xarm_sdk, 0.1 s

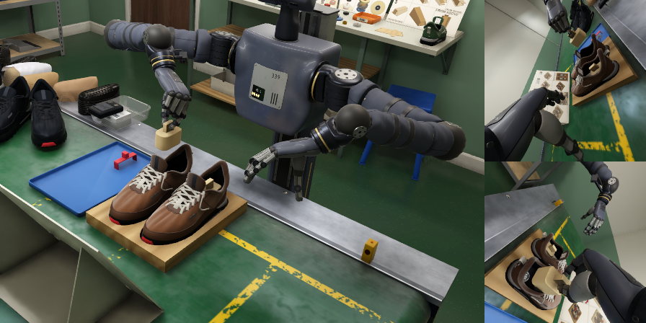R 493 -51 1018, 41 1 -91, -2 100 0, 1, tips 15 36 124, 16 60 125, 7 45 62, -10 42 56, -22 42 51. L 520 302 1002, 40 -2 -92, -37 91 -18, 96, tips 15 12 123, 21 -106 124, 4 -106 125, -13 -107 122, -28 -104 102. Base. Camera 1322 759 1608, -71 -49 -51, -61 79 9
right.set_servo_cartesian([493.1, -51.0, 1017.8, -179.7, 24.1, -178.5])
right.set_gripper_position(10)
right.move_thumb(14.6, 36.3, 124.0)
right.move_index(15.6, 59.8, 125.0)
right.move_middle(6.9, 45.0, 62.3)
right.move_ring(-10.3, 41.6, 56.4)
right.move_little(-21.9, 41.5, 51.2)
left.set_servo_cartesian([520.2, 301.6, 1002.0, -168.8, 21.1, -153.9])
left.set_gripper_position(850)
left.move_thumb(14.9, 12.4, 122.6)
left.move_index(21.4, -105.7, 124.0)
left.move_middle(4.4, -106.0, 125.4)
left.move_ring(-12.5, -107.1, 121.8)
left.move_little(-27.8, -104.0, 102.4)
base.move(0.0, 0.0, 0.0)

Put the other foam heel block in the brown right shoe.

right.set_servo_cartesian([494.0, -30.3, 1017.4, -180.0, 24.4, -178.6])
right.set_gripper_position(1)
right.move_thumb(15.7, 44.5, 121.3)
right.move_index(16.5, 51.3, 122.2)
right.move_middle(6.9, 45.0, 62.1)
right.move_ring(-10.1, 43.5, 55.5)
right.move_little(-21.4, 41.6, 51.6)
left.set_servo_cartesian([520.3, 301.8, 1002.2, -168.7, 21.1, -153.9])
left.move_thumb(15.6, 11.6, 123.4)
left.move_index(21.4, -106.0, 124.0)
left.move_ring(-12.5, -107.3, 121.8)
left.move_little(-27.7, -104.5, 102.2)
base.move(-0.1, 0.0, 0.0)
